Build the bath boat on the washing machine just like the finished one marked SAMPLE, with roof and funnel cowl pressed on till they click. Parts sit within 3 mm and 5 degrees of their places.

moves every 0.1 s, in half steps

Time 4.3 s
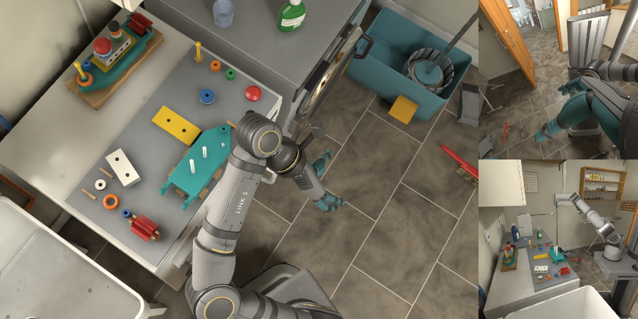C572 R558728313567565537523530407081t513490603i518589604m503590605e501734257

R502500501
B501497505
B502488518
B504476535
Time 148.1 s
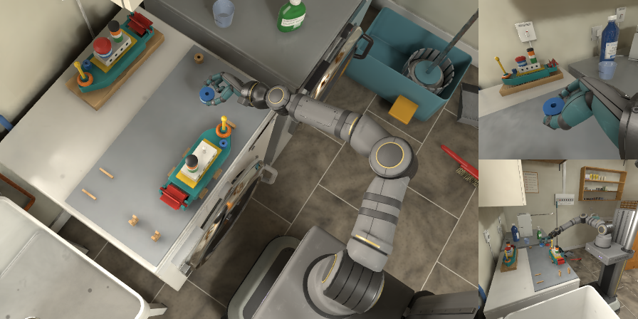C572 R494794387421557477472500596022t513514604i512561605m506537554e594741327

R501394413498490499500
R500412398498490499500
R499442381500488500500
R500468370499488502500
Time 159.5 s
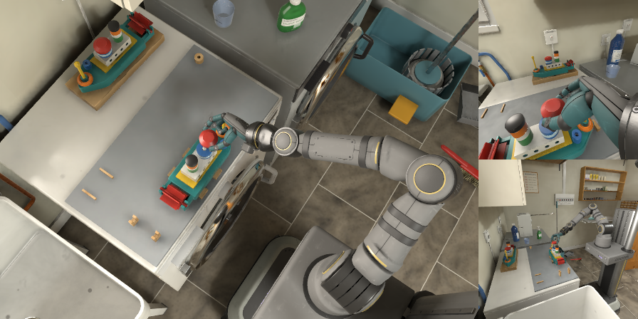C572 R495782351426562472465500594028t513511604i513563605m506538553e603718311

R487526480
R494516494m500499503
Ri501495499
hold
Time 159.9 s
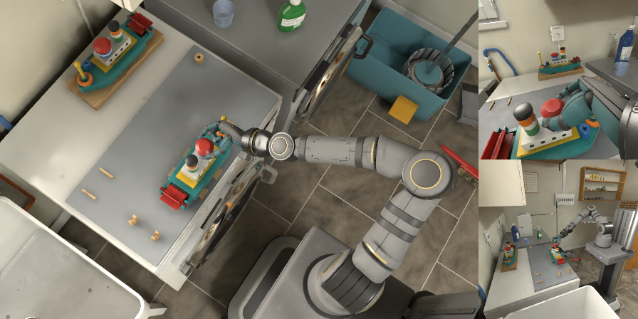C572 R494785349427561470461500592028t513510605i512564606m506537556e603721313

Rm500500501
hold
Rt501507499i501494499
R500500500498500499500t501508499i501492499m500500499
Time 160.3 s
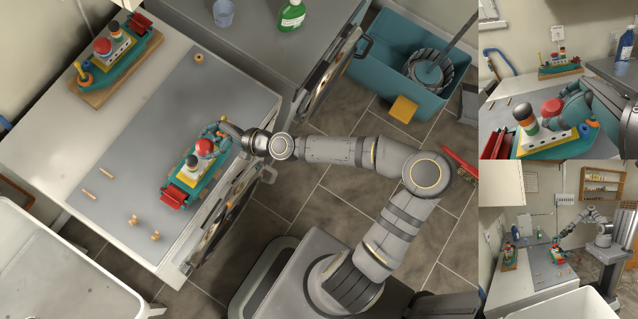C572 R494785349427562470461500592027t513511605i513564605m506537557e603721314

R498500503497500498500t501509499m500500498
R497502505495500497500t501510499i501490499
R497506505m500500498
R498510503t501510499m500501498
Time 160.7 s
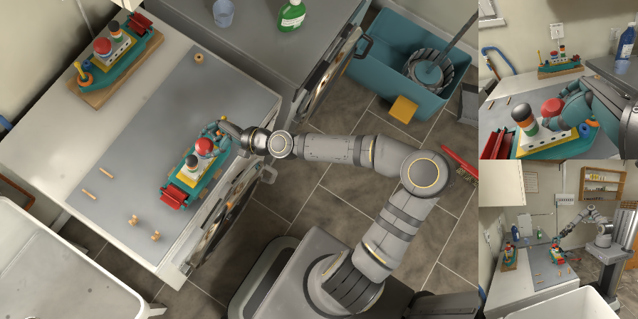C572 R493786349428562468461502592027t513511604i513564605m506537554e602720314

R499512502t500507499i500493499
R500514500t500505500i500495500m500500501
R500514500
R500514500i501495499m500499502
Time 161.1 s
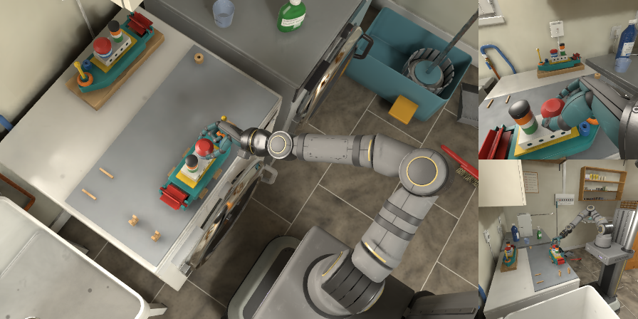C572 R493788349428562468461503592028t513510605i512564606m506537555e602722315

Rm500500502
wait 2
Rt500507499i500494499
Ri500493499
Rt500508499i500492499m500500499
Rt500507500i500494500
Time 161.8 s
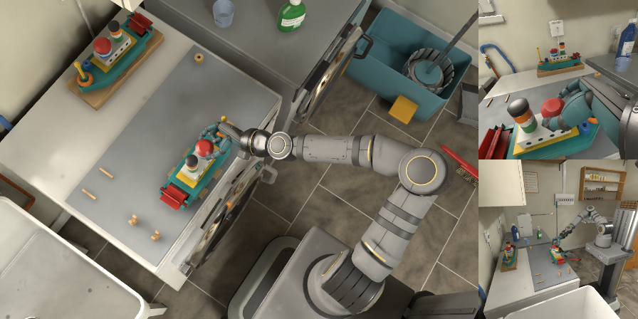C572 R493789349428562468461502592028t513511604i512564605m506537555e602722315

Rt500502500i500498500
Rt500499500i500501500m500500501
Rt500499500i500501500m500500501
Rt500498500i500502500
Rt500497500i500503500
Rt500494500i500507500m500500501
Rt500496500i500507500m500499503
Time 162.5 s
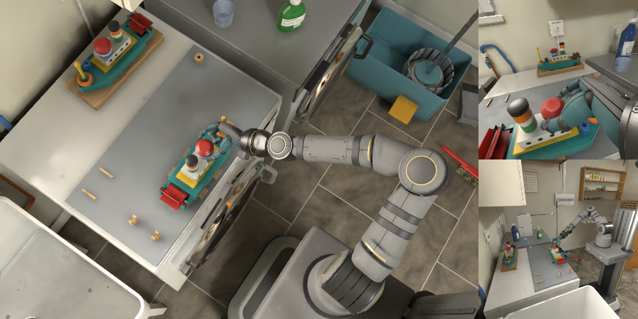C572 R493789349428562468461503592036t513505605i512570605m506537557e602722315

Rt500498500m500499504
Rm500500504
Rm500500503
R499496502
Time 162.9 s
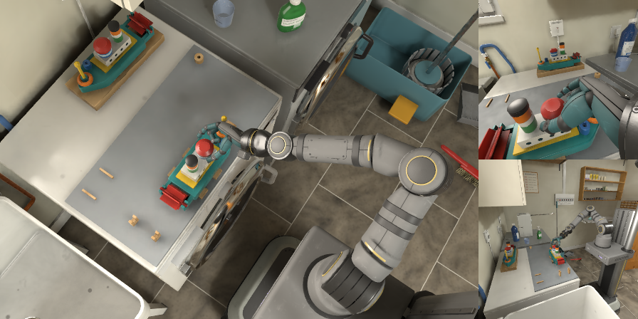C572 R493789349428562468461503592038t513505604i512573605m506536561e602722315

R499492502
R499488502
R500486500
R500486500
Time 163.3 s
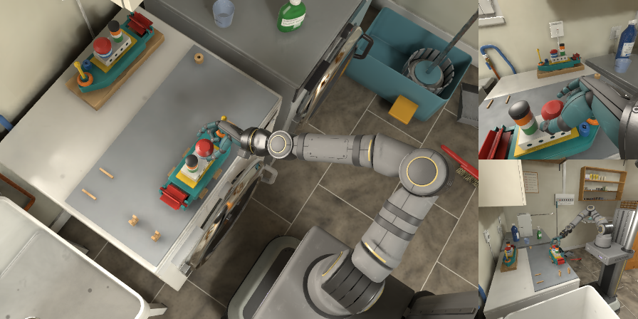C572 R493787349428562468461502592038t513505605i512573605m506536562e602721315

R500486500
R500486500
R500486500
R501486498
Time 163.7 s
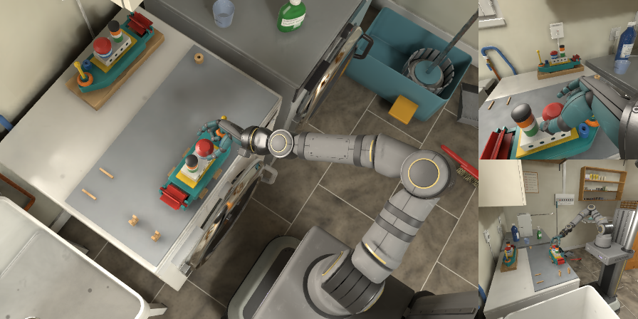C572 R494785349428562468461503592038t513505605i512573605m506536562e602720313

R501486498
R501490498
hold
hold
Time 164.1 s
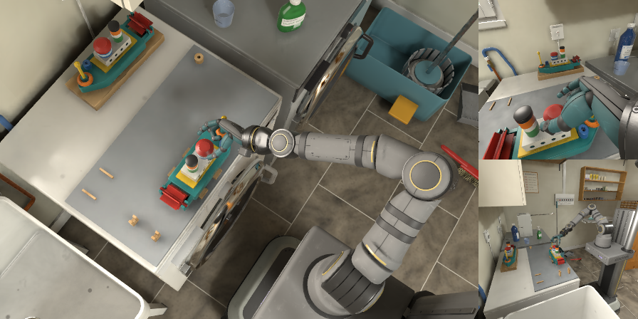C572 R494784349428562468461502592038t513505605i512573605m506536562e602718312

Rt500503500i500497500
Rt500508500i500492500
Rt500512500i500488500
Rt500511500i500488500
Rt500510500i500488500
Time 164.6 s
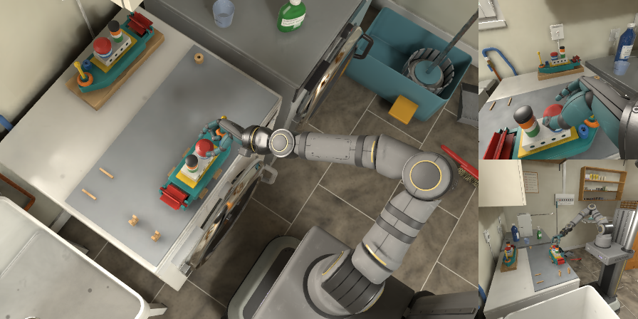C572 R494783349428562468461503592022t513515605i512562605m506536562e602718312

Rt500509500i501488500
Rt500510500i501494500
Rt500505500
Rt500504499i500494499
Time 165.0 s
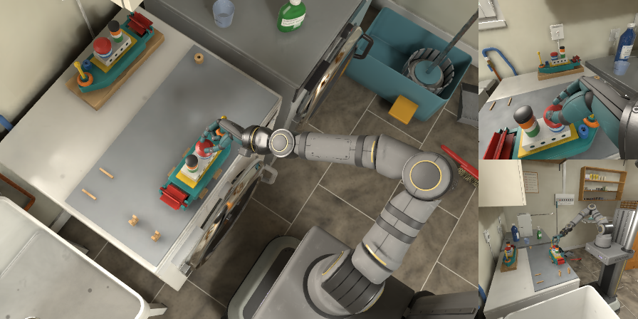C572 R494784349428562468461503592007t513525605i513553606m506536562e602718312

Rt500501500i500498500
Rt500502499i500498499
Rt500507498i501494498m500500499
R500500500t500501500i500501500m500500501
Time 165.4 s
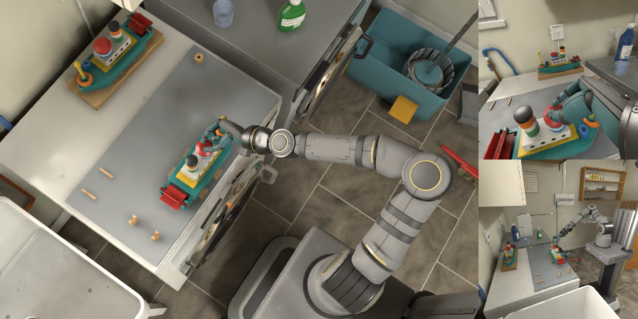C572 R494784349428562468461503592002t513528604i514548604m506536562e602718312

R500504500t500503499i500497499m499500500
R500508500t500506498i501494498m500500498
R500512500t501510497i502489496
R499514502m500500497
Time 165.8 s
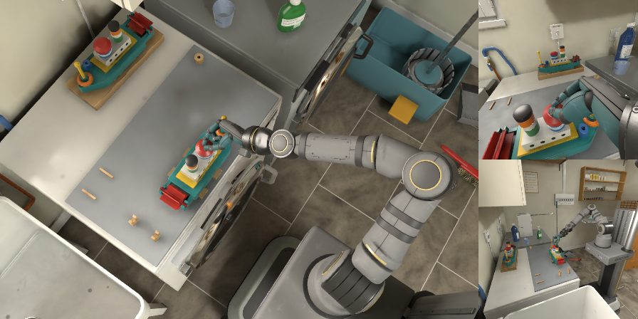C572 R494784349428562468461503592000t513533602i514543603m505536560e602719313

R499514502t500503499i500497499m500500497
R499514502t499495502i498508503m500500502
R497518501t498494503m500500502
R497522501t497493503i499510503m500501503
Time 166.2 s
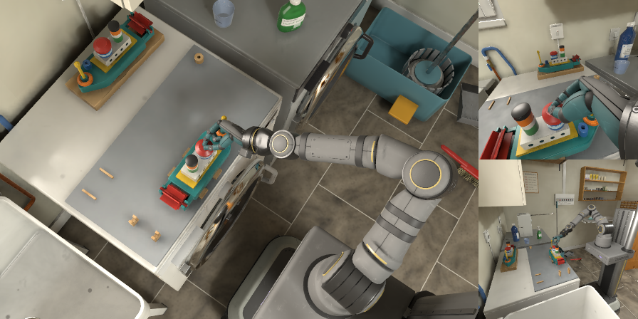C572 R494785349428561468461502592000t515533603i514542603m505536560e602720313

R497526501499500497500t496492502i498511503m500500502
R496502502500500500500i498512503
R497500501499500497500t493492502i497514504
Rt493491502i497516504
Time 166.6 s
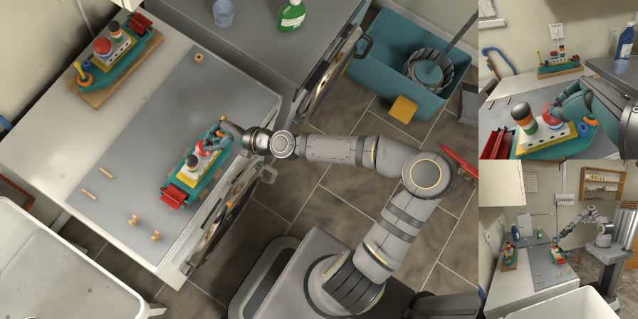C572 R494785349428561468462502592000t516531604i515544603m505536562e602721313

Rt492492502i496516504
R497504501i497514503
Ri497513502
R496506502t499500500
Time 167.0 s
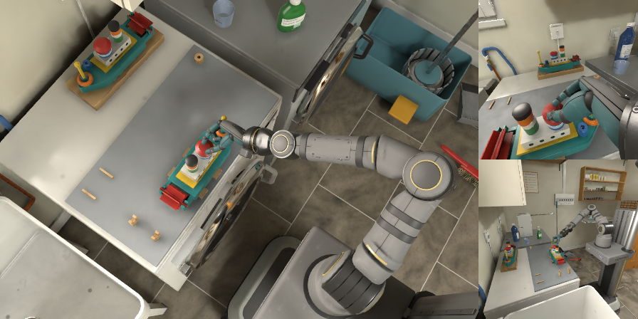C572 R494785349428562468461502592007t510524606i513549605m505536562e602720313

R499490502t500495499i497518501
R502470504501502498500t501489498i497526500
R515438507501508498500t502484498i498531497
R529410511502512501500t503487499i501512498
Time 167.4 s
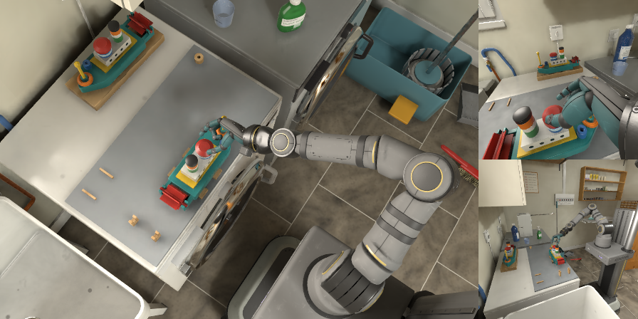C572 R495781350428562469462502593027t510515605i511573605m505536562e602717310

R550396515502516501500t502493500i502499500
R564396522502518501500i501493501
R580422527502518501500i501494501
R590454531502516501500
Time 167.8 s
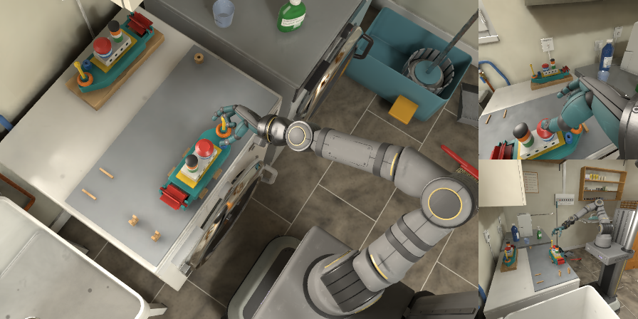C572 R504766352425562477471501596034t512508604i512572605m505536562e606707296

R585482530502514501500
R569498525
R548502518500506500500
R529504511
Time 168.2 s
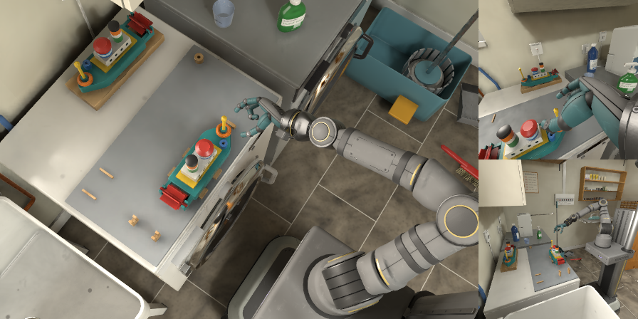C572 R516764357424562482477500597033t512508605i513570605m505536562e612708290

hold
R505502503500502500500
hold
hold
